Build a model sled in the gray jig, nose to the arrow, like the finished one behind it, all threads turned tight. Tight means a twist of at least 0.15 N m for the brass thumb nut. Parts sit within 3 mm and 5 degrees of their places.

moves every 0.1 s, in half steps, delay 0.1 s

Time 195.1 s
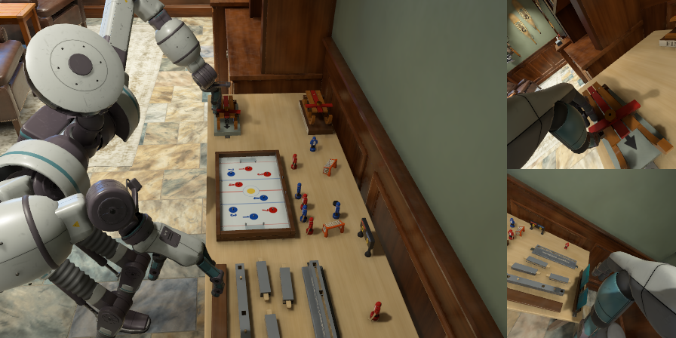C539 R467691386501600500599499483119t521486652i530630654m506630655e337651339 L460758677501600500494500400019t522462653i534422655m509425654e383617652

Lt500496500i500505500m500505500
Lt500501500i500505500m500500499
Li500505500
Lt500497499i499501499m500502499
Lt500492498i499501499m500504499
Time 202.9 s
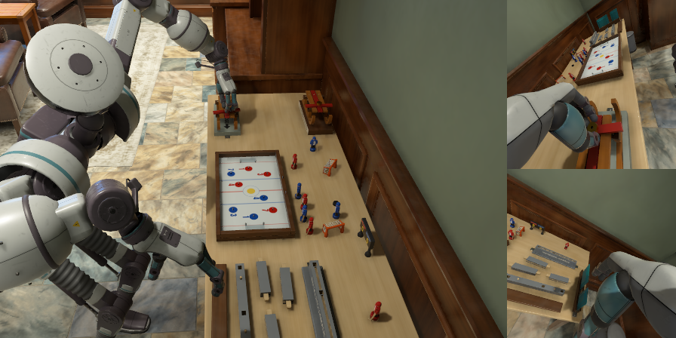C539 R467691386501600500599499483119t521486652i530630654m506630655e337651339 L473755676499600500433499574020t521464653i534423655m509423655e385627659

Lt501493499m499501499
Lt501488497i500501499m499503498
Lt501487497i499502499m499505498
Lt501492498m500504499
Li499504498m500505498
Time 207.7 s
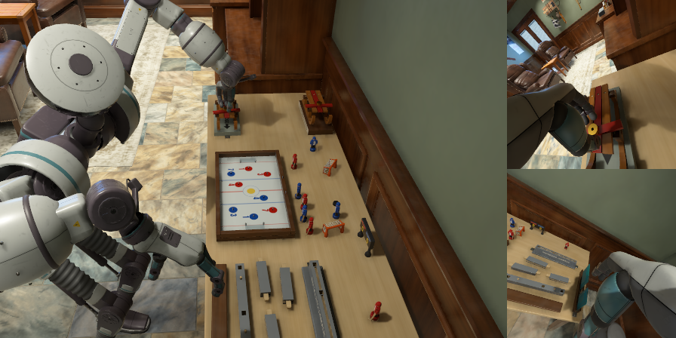C539 R467691386501600500599499483119t521486652i530630654m506630655e337651339 L473754676499600500533500406033t522469653i534416654m509416655e395626657

L531500507
L542502512500502500500
L546502511
L540508510
L530512508
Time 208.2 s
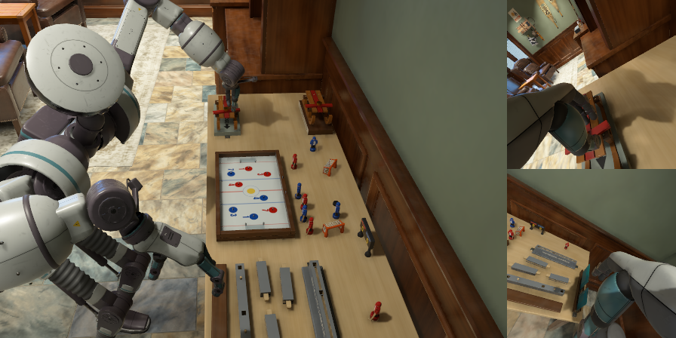C539 R467691386501600500599499483119t521486652i530630654m506630655e337651339 L482755678499600500522500402032t522468653i534416654m509416655e398629658

L517516505
L506520501t500498500i500501500m500502500e504524512
L502514500t500495500i500504500m500505500e499514508
Lm500505500
Lt500495500i500504500
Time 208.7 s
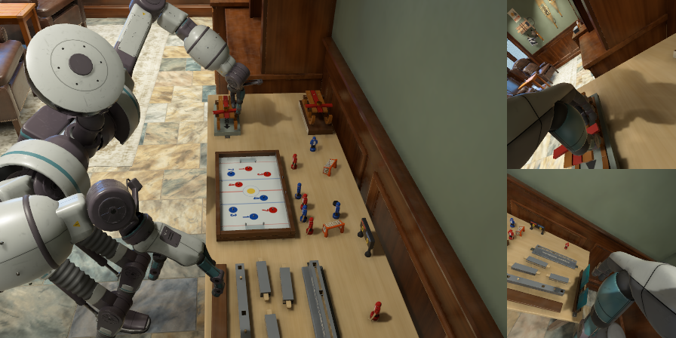C539 R467691386501600500599499483119t521486652i530630654m506630655e337651339 L486758680499600500522500402027t522466653i534418654m509418654e401635661

Lt500496500i500504500m500505500
Lt500496500i500504500
Lt499496500i500504500m500504500
Lt499500500i500504500m500504500
Li500504501m500504501
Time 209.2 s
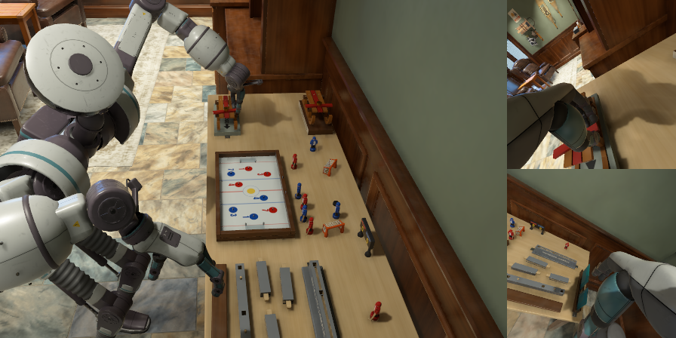C539 R467691386501600500599499483119t521486652i530630654m506630655e337651339 L486758679499600500522500402017t522461654i534424654m509424654e401635661

Li500499500m500504501
Lt500495499i500500499m500499500
Lt501490498i499501499m500500499
Li499503499
Lm499502499
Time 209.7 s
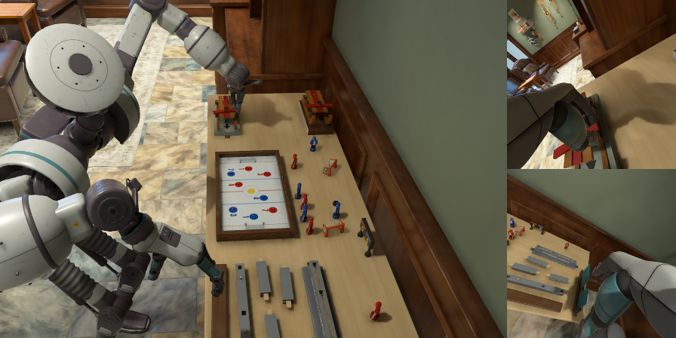C539 R467691386501600500599499483119t521486652i530630654m506630655e337651339 L486758679499600500522500402014t521459653i534424654m509425654e401635661

Lm499503499
Lt501494498
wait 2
L500504498500504500500
L499504496500510500500
L501504494500514500500
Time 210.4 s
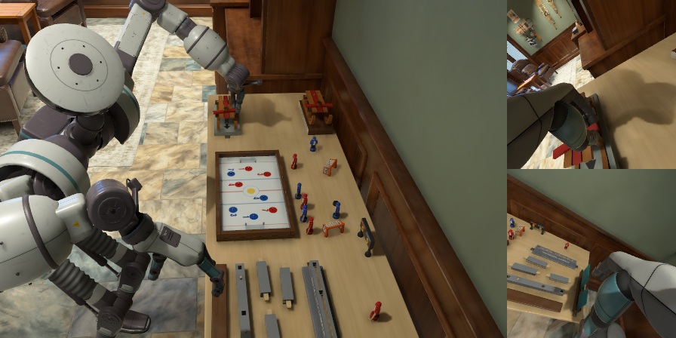C539 R467691386501600500599499483119t521486652i530630654m506630655e337651339 L486758679499600500518501402014t521459653i533424654m509425654e400634661

L501504492498514500500
L501504492498512500500
L501504494500512500500
L499504494500508498500
hold
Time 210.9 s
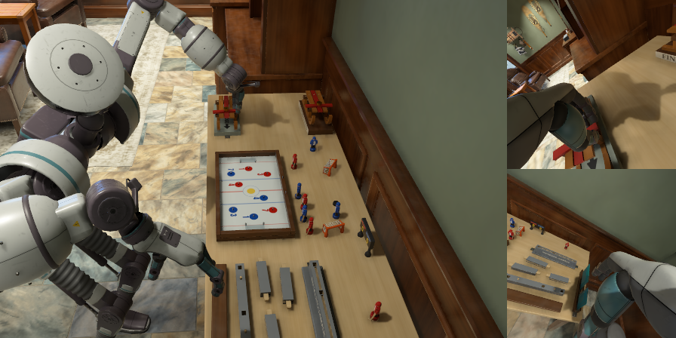C539 R467691386501600500599499483119t521486652i530630654m506630655e337651339 L486758678500600500508500400014t522459653i533424655m509425654e399632660

hold
hold
L500504498500502500500
L499504496500504500500
L499504496498506500500
L499504496498506500500t499495499i500505499
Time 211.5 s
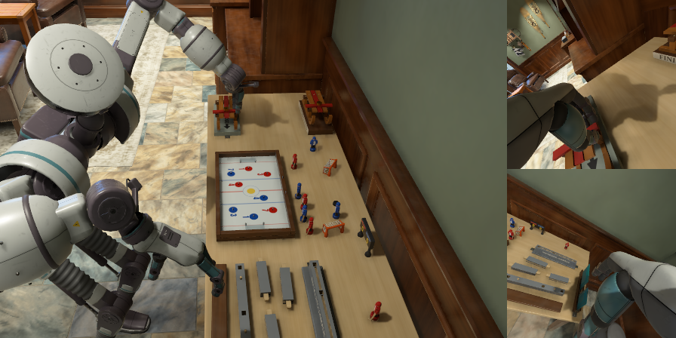C539 R467691386501600500599499483119t521486652i530630654m506630655e337651339 L486758678500600501506501400014t522459653i533424655m509425654e399632660

hold
hold
hold
hold
L500504500
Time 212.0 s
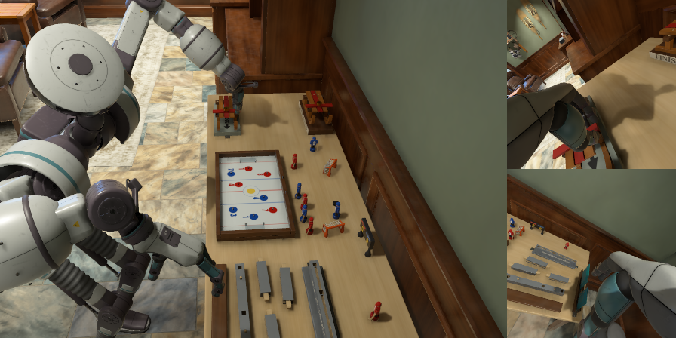C539 R467691386501600500599499483119t521486652i530630654m506630655e337651339 L486758677500600500503500400014t521460653i534425655m508426654e398631660

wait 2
L500504500500498500500
hold
L498504502500496500500
hold
L500504502500496500500
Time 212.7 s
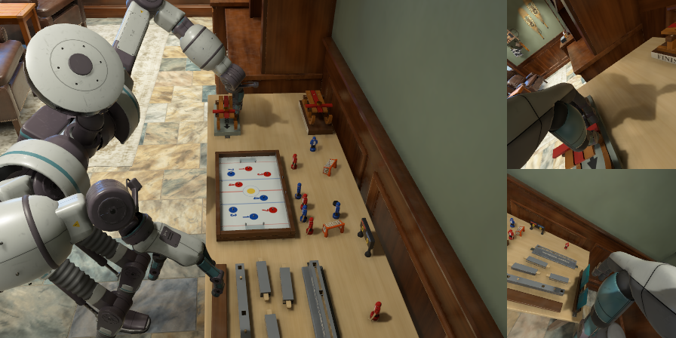C539 R467691385501600500599499483119t521486652i530630654m506630655e337651339 L486758677500600500505500400014t521460653i534425654m508426653e399632660

hold
Lt501493499i499503499m500501500
hold
L500500500
hold
L500502502
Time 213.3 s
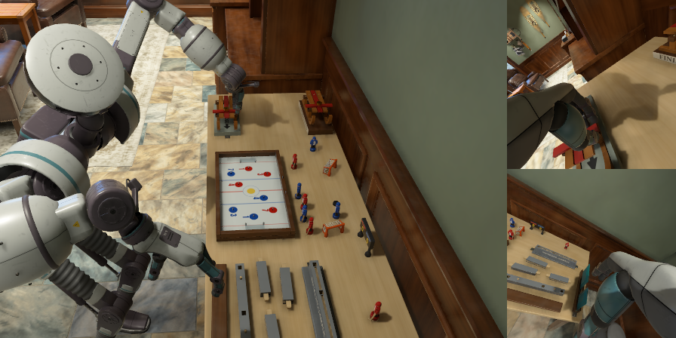C539 R467691386501600500599499483119t521486652i530630654m506630655e337651339 L486758677500600500507500400014t520460654i533425654m509425654e399632660

hold
hold
hold
L500500500
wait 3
Lt501495498i500503499
L500502502t500498500i500501500m500501500
L498504502t500501500i500499500m500499500
L498504500
Lt500501500i500499500m500498500
Li500498500m500498500
Lt500503500i500497500m500495501
Lt501507499i500493500m500490501
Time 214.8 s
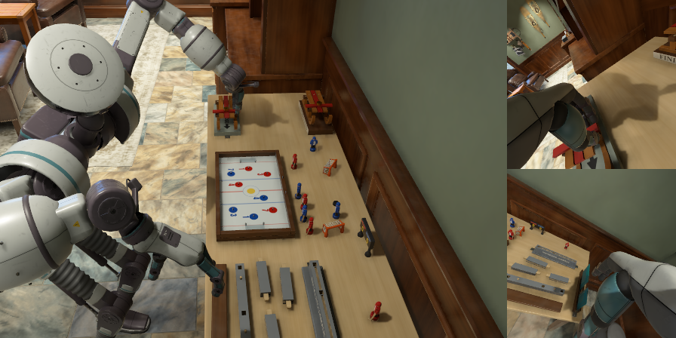C539 R467691386501600500599499483119t521486652i530630654m506630655e337651339 L486758677500600500507500400017t520462654i534423655m509424653e399632660

Lt501509499i500492500m500486501
Lt501506499m501486501
Lm501489501
Lm501492501
Lm500495502
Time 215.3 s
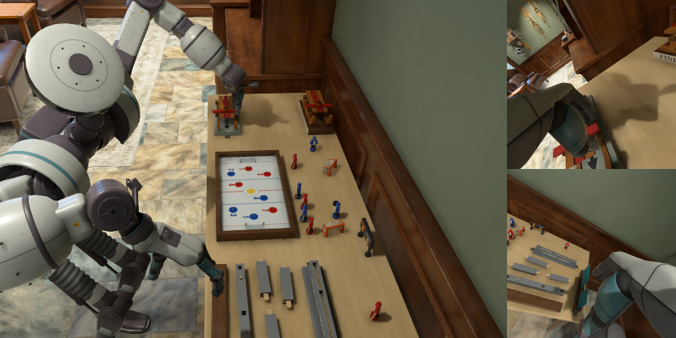C539 R467691386501600500599499483119t521486652i530630654m506630655e337651339 L486758677500600500507500400036t521470653i534415655m509412653e399632660

hold
Lt500500501m500498502
L500502502m500499502
L500500502
L500486500t500499500m500500501
L500472500498498500500
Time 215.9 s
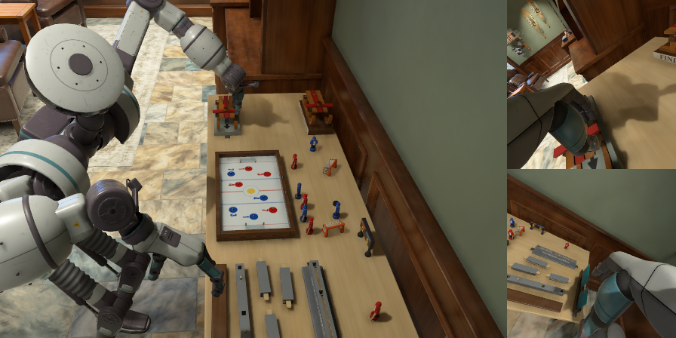C539 R467691386501600500599499483119t521486652i530630654m506630655e337651339 L486758677500600500507501400037t521470654i534415655m509410655e398631659

L494466499500486500500m500503499
L486470498500472500500m500505499
L475484498500456500500
L469496499500442500500
L467502499500438500500
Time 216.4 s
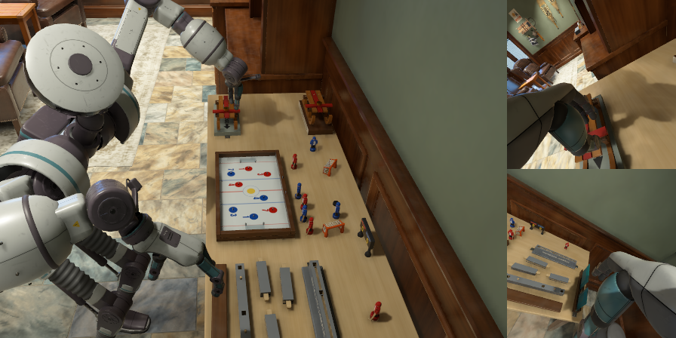C539 R467691385501600500599499483119t521486652i530630654m506630655e337651339 L482751677500600500532500405034t521469653i534415655m509414655e399629658

L467502499500436502500
L467502497500436502500
L469506497500442502500
L479516497498462502500
L492522499498484502500
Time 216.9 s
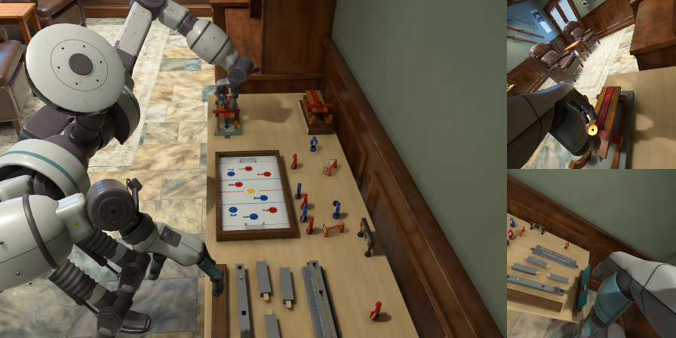C539 R467691386501600500599499483119t521486652i530630654m506630655e337651339 L474751676500600501575500434034t521469653i534415655m509415655e402633660

L498516500
hold
L500500500500500500500
hold
hold
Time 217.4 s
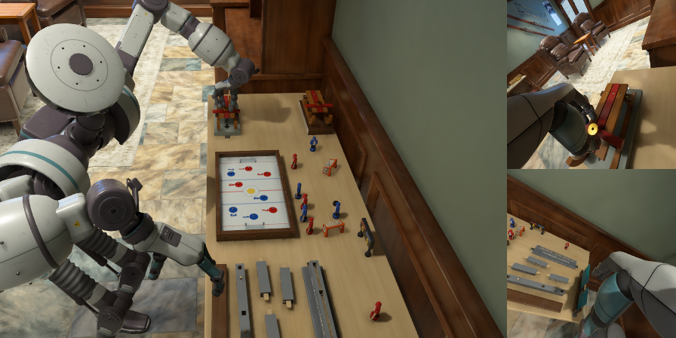C539 R467691386501600500599499483119t521486652i530630654m506630655e337651339 L473755676500600500580500440034t521469653i534415655m509415655e403635661

L500504500
L500508500t500498500i500502500m500502500
Lt500495500i500505500m500505500
Lt500495500m500505500
Lt500495500i500505500m500505500
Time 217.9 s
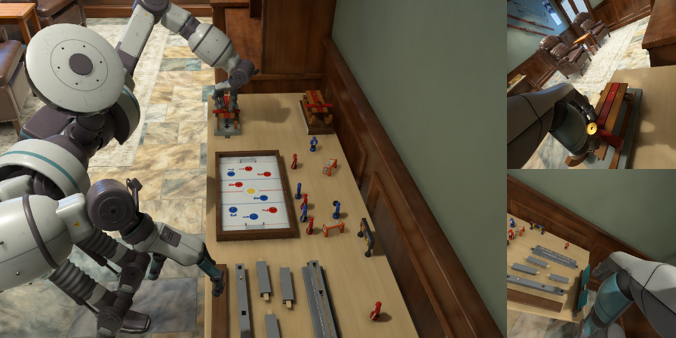C539 R467691386501600500599499483119t521486652i530630654m506630655e337651339 L473756676500600500580500440031t521468653i534417655m509416655e403636661

Lt500495500i500505500m500505500
Lt500500499i500505500m500505500
Lt500501500i500505500m500505500
Li500505500m500505500
Lt500498500i500501500m500501500
